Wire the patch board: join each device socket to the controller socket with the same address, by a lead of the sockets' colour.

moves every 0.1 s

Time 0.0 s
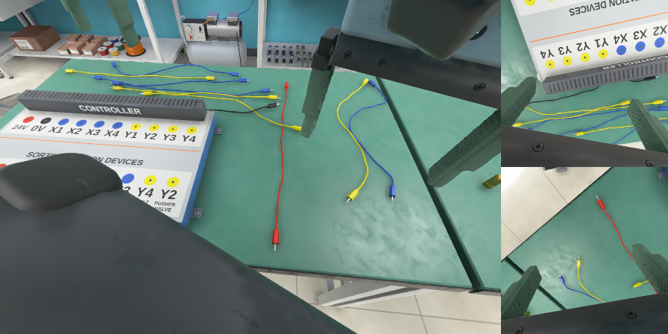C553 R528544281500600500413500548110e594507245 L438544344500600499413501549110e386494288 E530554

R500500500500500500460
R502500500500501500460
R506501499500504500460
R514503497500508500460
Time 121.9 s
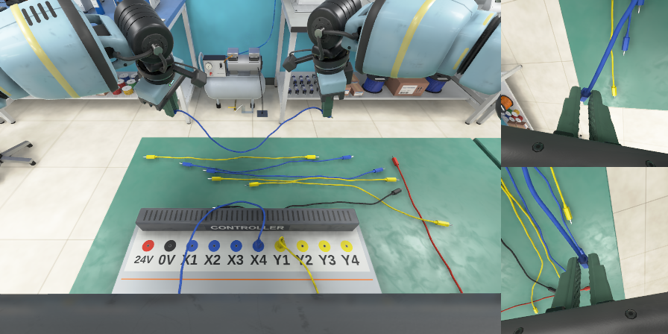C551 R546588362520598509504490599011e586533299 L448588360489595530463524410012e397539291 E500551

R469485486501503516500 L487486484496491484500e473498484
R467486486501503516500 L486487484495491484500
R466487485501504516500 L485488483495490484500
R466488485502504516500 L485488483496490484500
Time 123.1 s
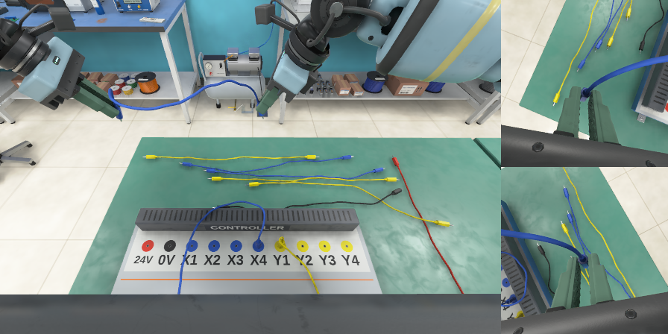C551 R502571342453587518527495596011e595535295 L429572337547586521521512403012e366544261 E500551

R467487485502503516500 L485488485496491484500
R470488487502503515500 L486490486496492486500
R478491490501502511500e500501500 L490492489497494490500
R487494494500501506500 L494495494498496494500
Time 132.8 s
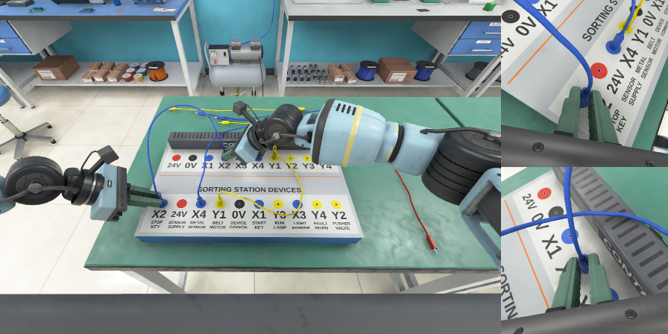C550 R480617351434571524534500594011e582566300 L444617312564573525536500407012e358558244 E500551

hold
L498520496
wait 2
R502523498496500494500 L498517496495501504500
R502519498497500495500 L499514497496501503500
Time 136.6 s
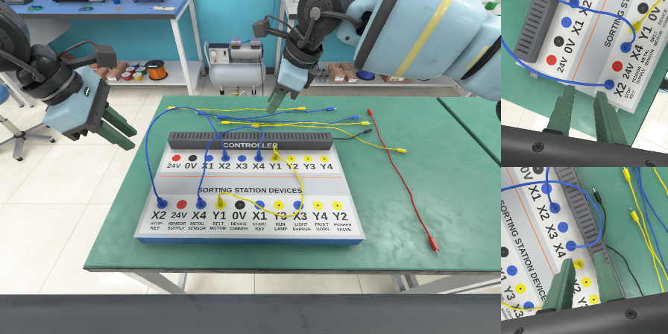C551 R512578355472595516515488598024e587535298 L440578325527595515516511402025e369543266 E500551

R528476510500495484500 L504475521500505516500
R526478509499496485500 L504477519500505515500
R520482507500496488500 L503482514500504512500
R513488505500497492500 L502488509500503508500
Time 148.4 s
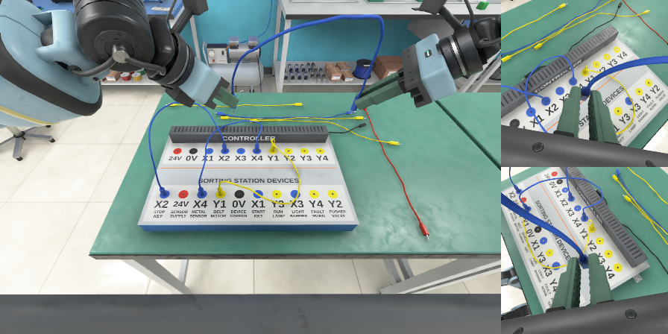C550 R551564338437573527532493594011e633542267 L490565338550573546565503424012e394550291 E500551

hold
hold
hold
hold
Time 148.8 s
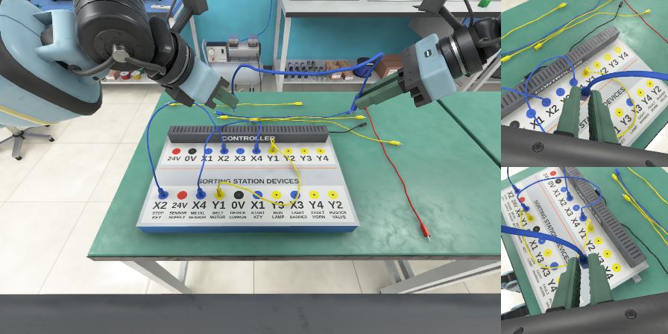C551 R551565338437573526532494594011e633542264 L490565337550574546565503424012e394550288 E500551

hold
hold
hold
hold
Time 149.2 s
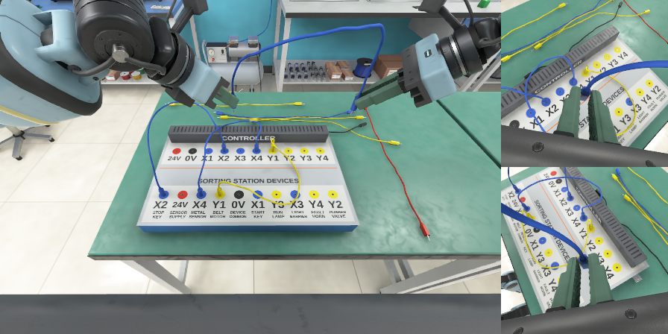C551 R551565338437573526532494594011e633542265 L490565337550574546565503424012e394550289 E500551

hold
hold
hold
hold
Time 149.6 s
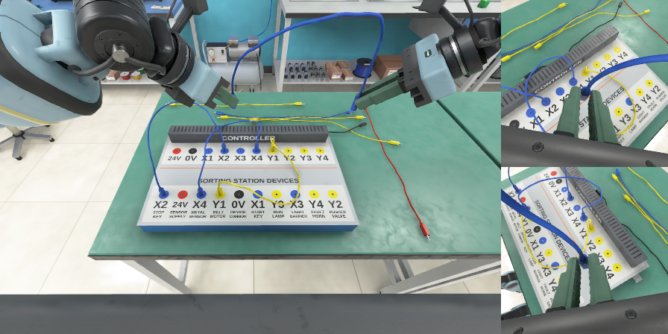C551 R551564338437573526532494594011e633542265 L490565337550574546565503424012e394550289 E500551

R495501496 L500502501
R489502489 L500503503
R479504481 L500506506
R471506474500500501500 L501510509
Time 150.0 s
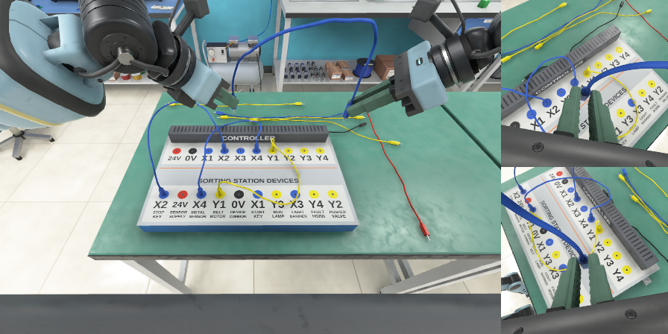C551 R544566332437573527533494594011e633542264 L490567339550574546565503424012e394551289 E500551

R467510470 L501514513
R468516470 L501516515
R475526476 L501519517
R484534485 L501520518501500499500
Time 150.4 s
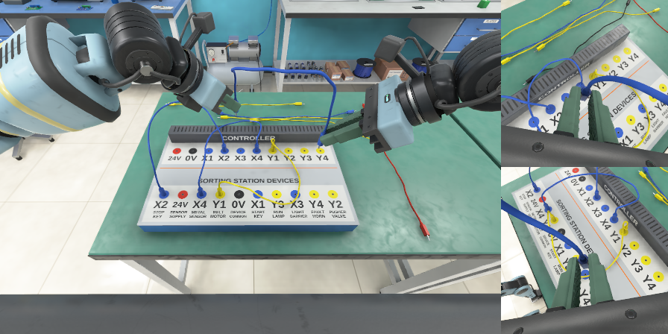C551 R532575321437573527533494594011e633543265 L491575346550574546565503424012e396555290 E500551

R493539492e500511500 L502521517
R498540497e501511499 L501522516
R501540500e501513499 L501523514
R501541500e499516500 L501524512
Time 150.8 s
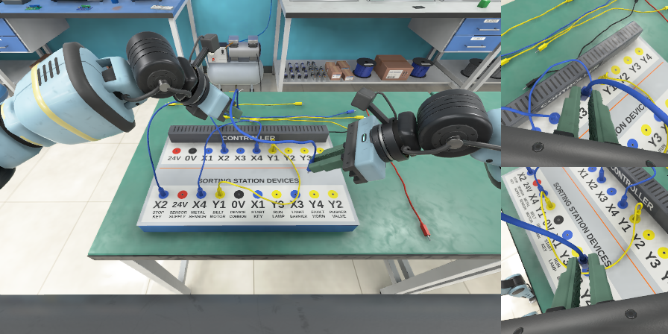C551 R531592319437573526533494594011e633549265 L491584353550573546565503424012e397560290 E500551

R501540500e499515500 L500523510
R500540500e498515501 L500524507
R500537500e497515502 L500526504
R499531500e496512503 L500523502
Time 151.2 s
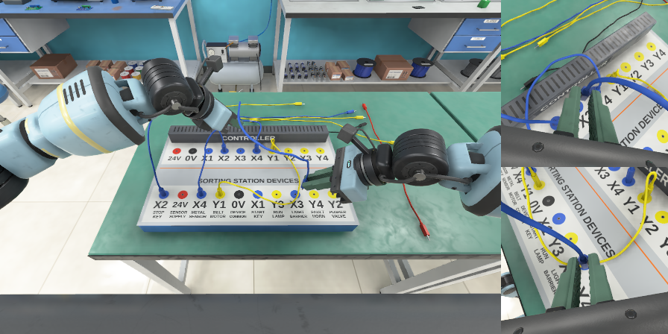C551 R531607319437573526533494594011e632556266 L491594356550573546565503424012e399565289 E500551

R492520501 L500525500
R484508503 L499525500
R481502504500500500500 L500525500
R482500503 L500523500
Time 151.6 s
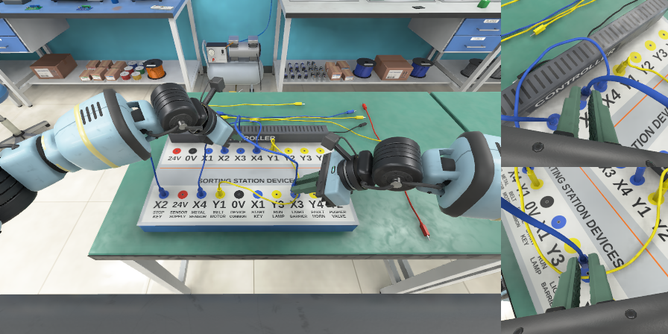C551 R525613320437573526532494594011e628559270 L492606356550573546565503424012e399571288 E500551

R493499501 L500519500
R505499499 L500516500
R512499497 L500510500
R513499497 L500506500
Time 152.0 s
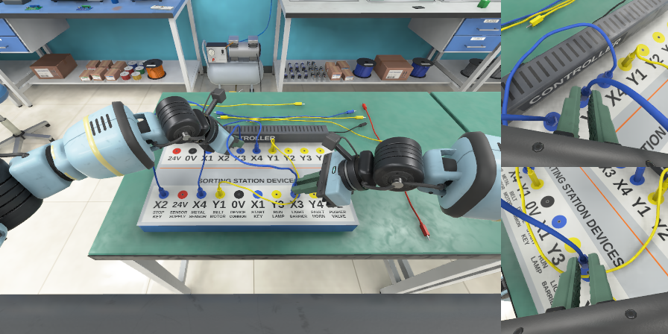C551 R527613320437573527533494594011e628559270 L491612356550573546565503424012e399574287 E500551

R508499499
hold
hold
hold
R501500500
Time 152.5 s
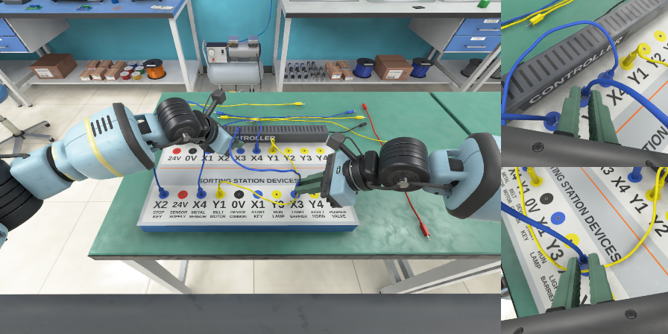C551 R528613320436573526532494594011e630558269 L491612356550573546565503424012e399574287 E500551

hold
L500499500
hold
hold
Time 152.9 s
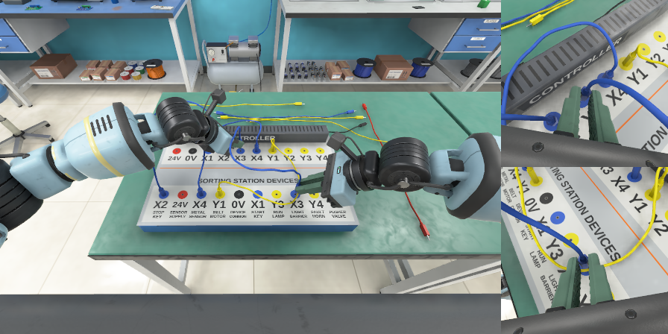C551 R528613320436573526532494594011e630558268 L491612356550573546565503424012e399574287 E500551

hold
R502502499
R505504498500500501500
R510503496
R512501496
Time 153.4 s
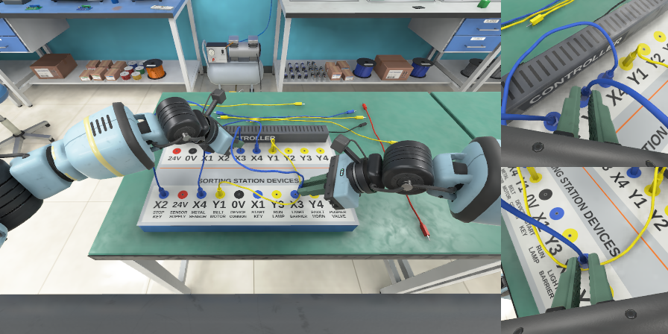C551 R530614319436572527532494594011e631559266 L491612356550573546565503424012e399574287 E500551

R505500498
R495499501
R490499504 L500500500
R489499505
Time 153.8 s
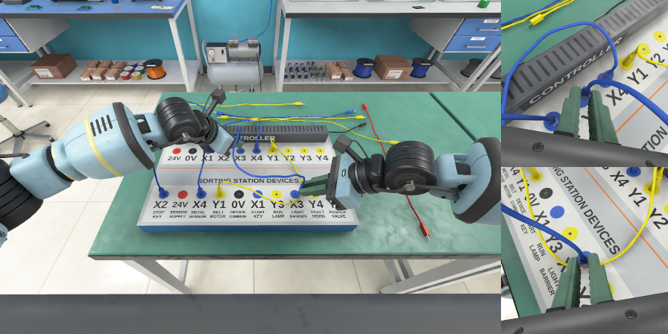C551 R530613319436572526532494594011e631559267 L491612356550573546565503424012e399574287 E500551

R493499503e495498508
hold
hold
hold
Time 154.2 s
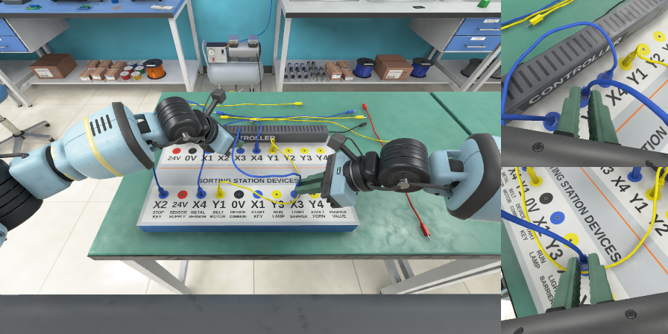C551 R528613320436572526532494594011e630558268 L491612356550573546565503424012e399574287 E500551

hold
L500503501
R500501500 L499506501499500500500
R500502500499500499500 L499506501e500499500
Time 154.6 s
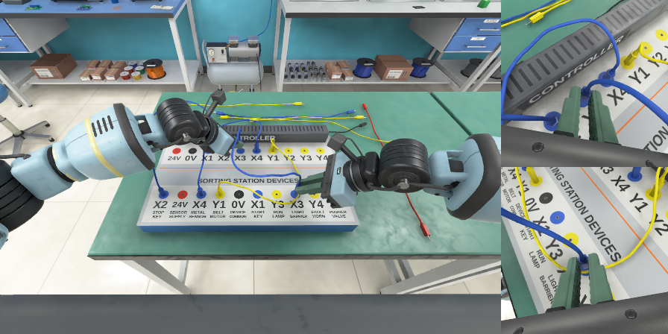C551 R528613320436572526533494594011e630558268 L491613356550573546565502424012e399575287 E500551

R500504499 L500505501e500499500
R500505500 L500505500e500501499
R500506500 L500507499
R500508500 L500507500
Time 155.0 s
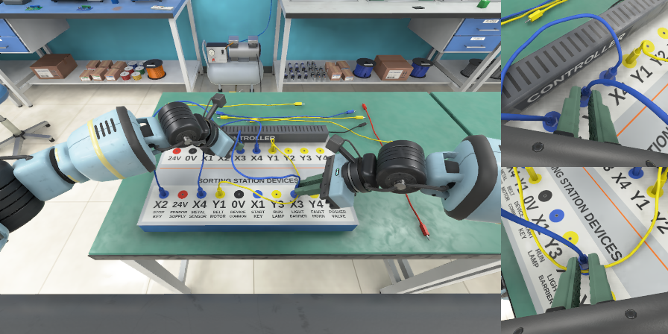C551 R528614320436572526532495594011e629559269 L491615356551573546565502424012e400575287 E500551

R500509500 L500509500
R500509500
hold
hold
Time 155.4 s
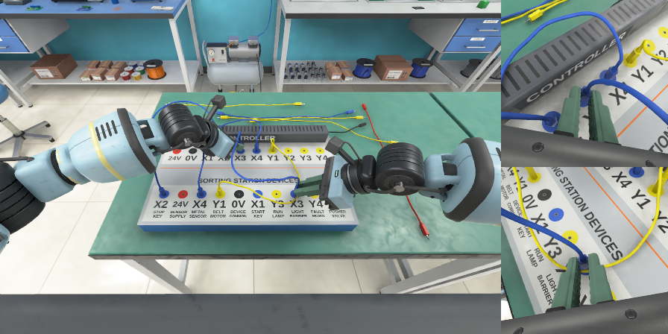C551 R528615320436572527533494594011e629559269 L491616357551572547565503424012e400576287 E500551

hold
R501510499 L499511500498499501500
R501513499498500498500 L499515499497499502500
R501517499497500497500 L498519499
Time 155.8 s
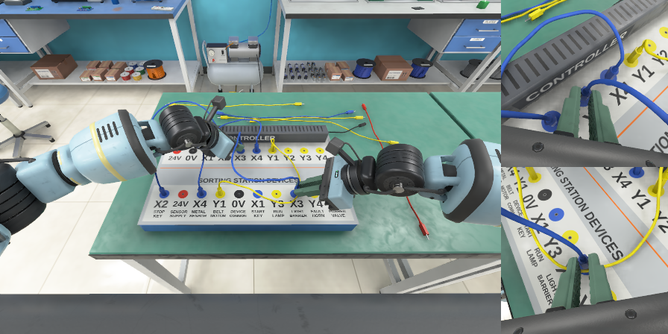C551 R528616321435571527533494594011e630560269 L491616357551572547566503425012e400576287 E500551

R501520498496500496500 L498523498495500503500
R501523498495500496500 L497526498494500504500
R502525498 L497529498494500505500
R502526498495500495500 L497531498
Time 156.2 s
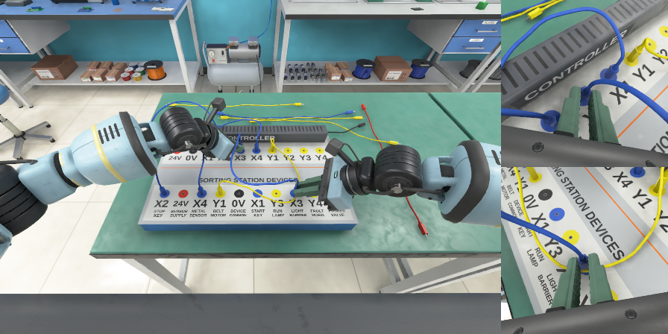C550 R528616321435571527533494594011e629561270 L491617358552571547566502425012e400577288 E500551

L497530498493499506500
R502523499 L498525499494499505500
R502519499496500495500 L498518499496500504500
R501513500497500496500 L499510500497501502500
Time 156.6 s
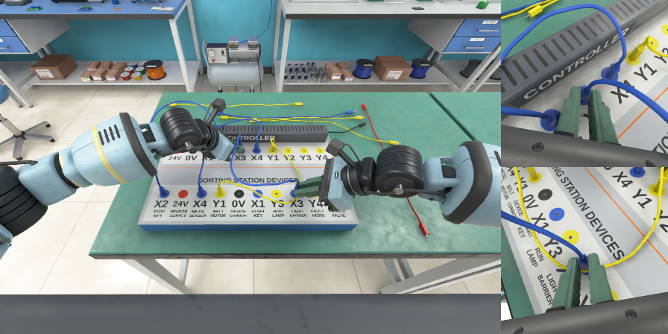C550 R528616321435571527533494594011e630560269 L491618357551572547566502425012e400577287 E500551

R501508501498499497500 L500503501498501502500
R501507501 L500502501499500501500
R501507501499500498500
hold
hold
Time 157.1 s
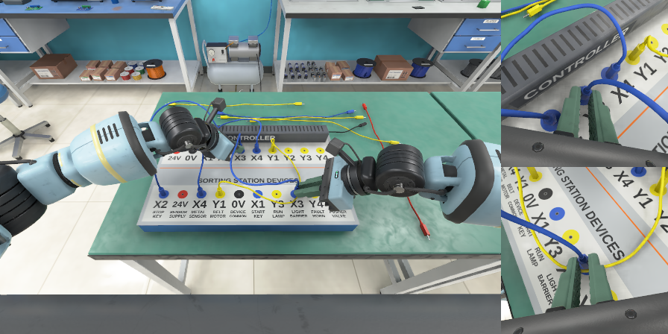C551 R528616320435571526532494595011e630560269 L491617356551572546566502425012e400577286 E500551

R501511500498500498500
R502515500497501497500
R502520499497501496500
R502524498496501496500
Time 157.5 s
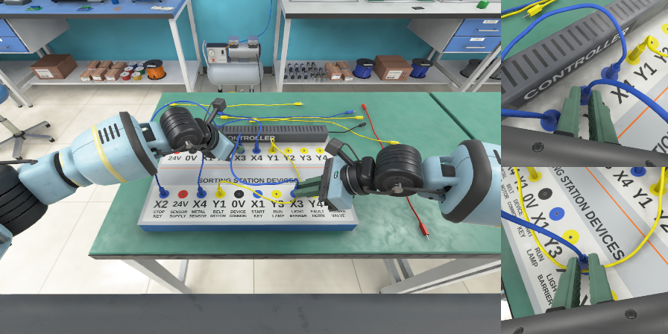C551 R528616320435571527532494594011e629561269 L491618357551572547566502425012e400577287 E500551

R502526498496501495500
R503528498495500494500
hold
hold
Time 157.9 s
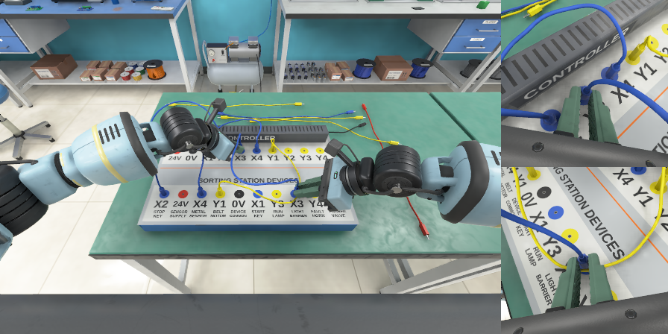C551 R528617320435572526532495594012e629561269 L491618357551572547566502425012e400577287 E500551

R502525497
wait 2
R502520498496500495500
R502517498497500496500
R502512499498500497500
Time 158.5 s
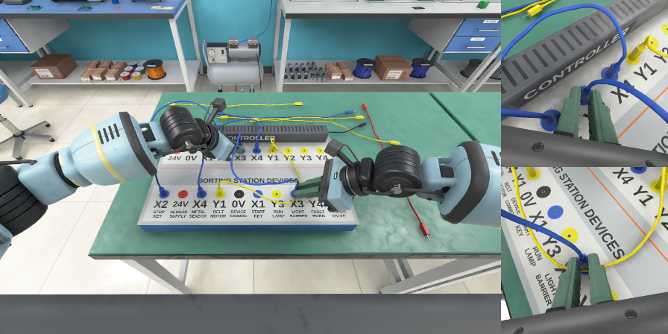C551 R528617320435572526532495594011e629561269 L491618356551572547566502425012e400577287 E500551

R501507499499500498500e498497503
R501503500e499496503
R501501500
R501500500500500499500 L500502501500500501500
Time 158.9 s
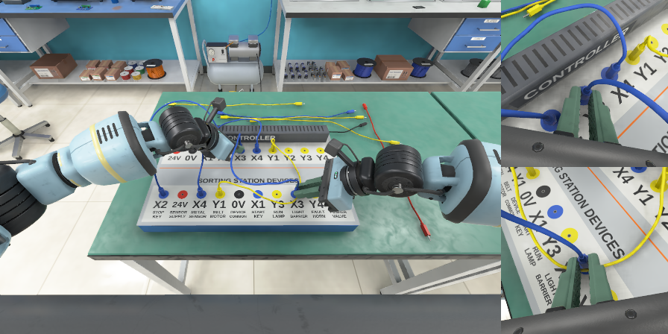C551 R528617319436572526532495594011e629560269 L491617356551573546566502425012e400577286 E500551

hold
hold
L500500501
L500499501
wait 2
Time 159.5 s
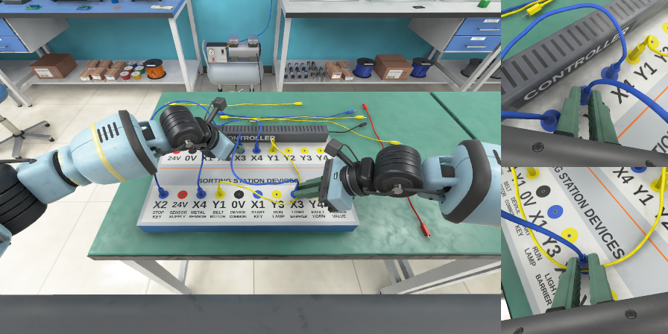C551 R528617319436572526532495594011e629560269 L491617356550573546566502425012e400576286 E500551

R501500500500500499510 L500499501501500500510
hold
L500499500
hold
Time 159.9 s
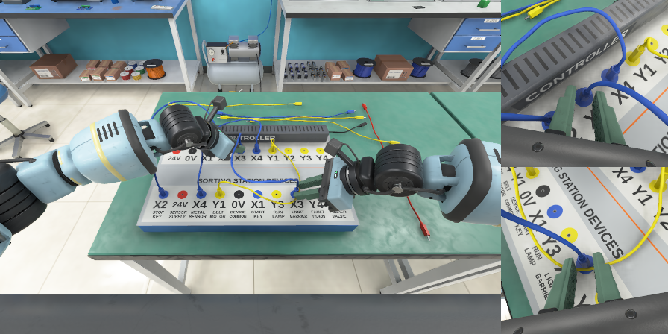C551 R528617320436573526532495594021e629560269 L491617356550573546566503425022e400576286 E500551

R501499500 L499499499
R503493499 L497493497
R508483497 L494483494e491489499
R512473495 L490473491
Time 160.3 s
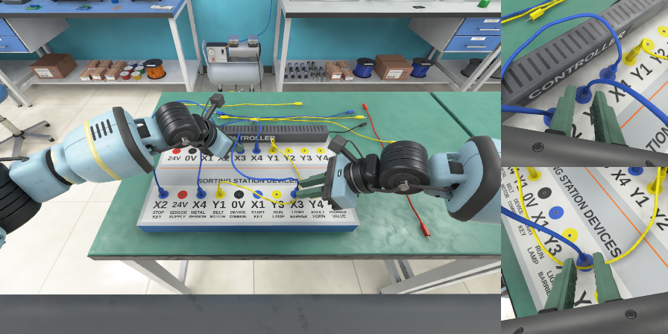C551 R530613319437573526532495594021e631558267 L490613355550573546566503425022e398574286 E500551

R515467497500499498500 L487466491499501501500
R518465500499499495500 L486464492497502505500
R519465505498498491500 L487464495496504510500
R519468510497497487500 L488465497496505513500
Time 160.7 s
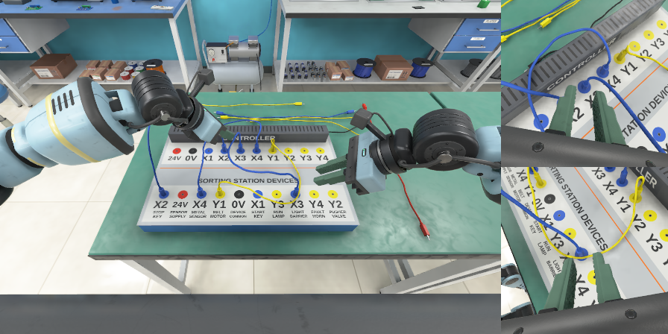C551 R537598319442577524530493595021e634550264 L484598351546578543563505422022e394564287 E500551

R518471513497497484500 L489468499495506515503
R517474513497497483500e488477517 L489471500495507516500
R517476514497497483500e487476517 L490473501495507516500
R516477514497497483500 L490474502495506516500
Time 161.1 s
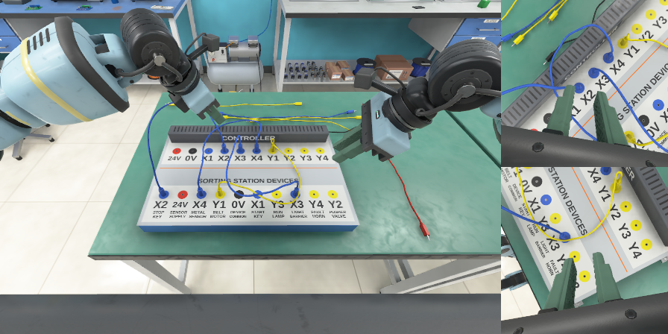C551 R545586325461590519524490597021e629541270 L479584351530589533553513416025e399551292 E500551

R516479514497498484500 L491475502494506516500
R516477515498498484500 L491474502494506517500
R516478514498497484500 L491476502495506516500
R515480514498497485500 L491477502496506514500
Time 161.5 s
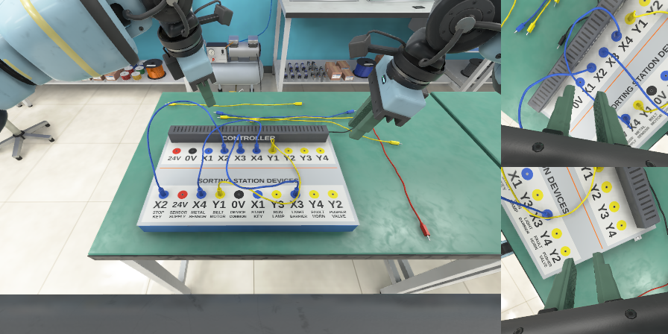C551 R552576331484598514517489598021e622533277 L475573352510597523541517410025e409539296 E500551

R512483511498498487500 L492481501496505512500
R507488507498499491500 L495487501497503508500
R504494504499499495500 L497492500499502505500
hold
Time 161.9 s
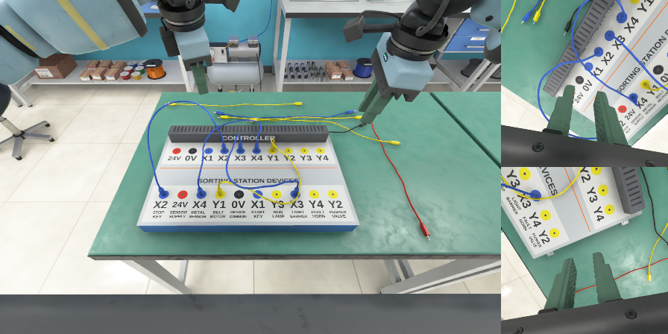C551 R555570334497599511513489599021e617528280 L473567352499598519533518407025e414533297 E500551

L500500500
R500500500
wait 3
L500501501
hold
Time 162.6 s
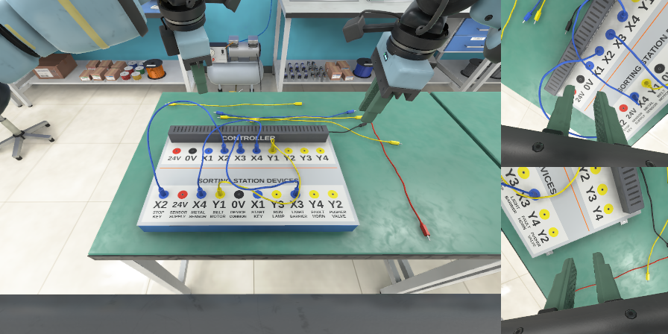C551 R556570335497599512513489598021e617528280 L473567353498598519533518407025e414533297 E500551

hold
hold
B503499500
B512496500
B525491500
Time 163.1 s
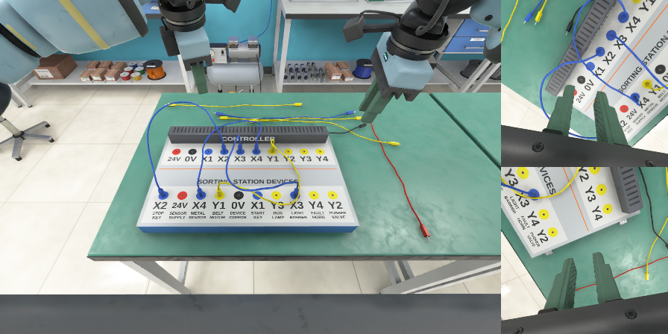C550 R556570335497599512513488598021e617528282 L473566353498598519533519408025e415533298 E500551

B537486501
B547483501
B554480501
B557479501
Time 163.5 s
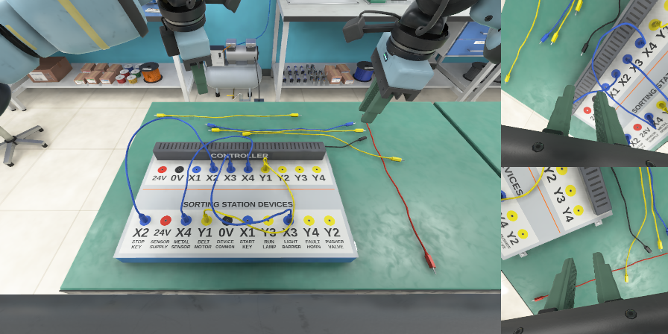C551 R556570335497599512513489598021e617528281 L473567353498598519533519407025e414533297 E500551

B557479501
B554480501
B547483500
B538486500
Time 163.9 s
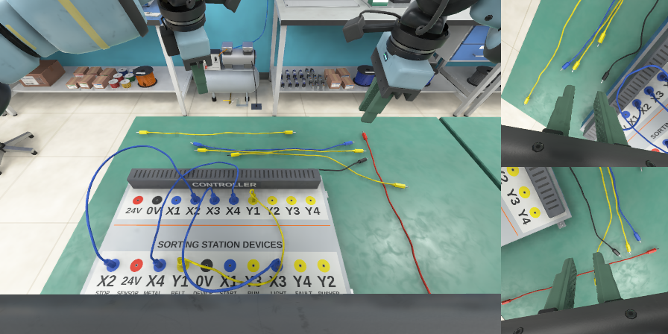C551 R555570334497599511513489599021e617528280 L472567352498598519533518407025e414533296 E500551

L499499497 B527490500
B515495501
hold
hold
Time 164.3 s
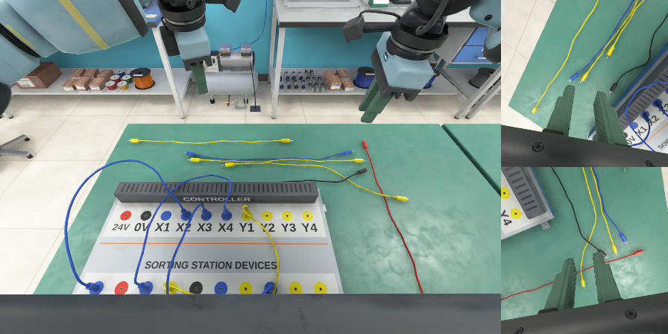C551 R555570334497599511513489599021e616528280 L473567352498598519533518407025e414533296 E500551

hold
hold
hold
hold
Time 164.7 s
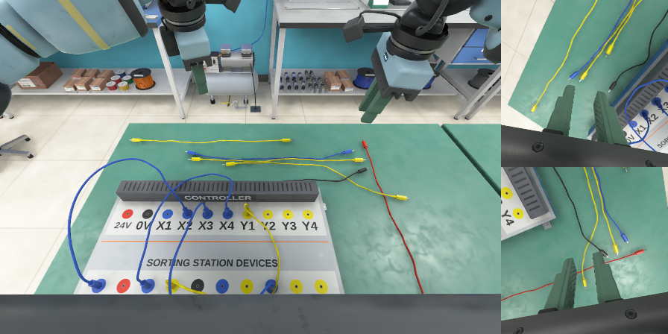C551 R556570335497599512513489599021e617528280 L473567353498598519533518407025e414533297 E500551

hold
hold
R503502502500500498500 L499503500499501502495
R506505506499499495500 L497506501499502505500
